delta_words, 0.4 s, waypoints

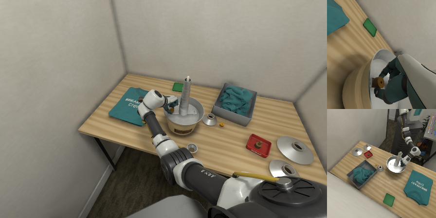R 48 606 581, 34 94 -1, 38 -13 91, 11, tips 13 28 124, 15 64 125, 7 44 64, -9 41 57, -21 40 52. Base. Head -23 46. Camera 751, 0 72 70, 100 0 0

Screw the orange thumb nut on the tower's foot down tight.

R right 1 away 1 tipaway 2 cw 24 tipleft 2 close 1t500499500i500502500m500500501r500499500l500500500 B500500500 E500500
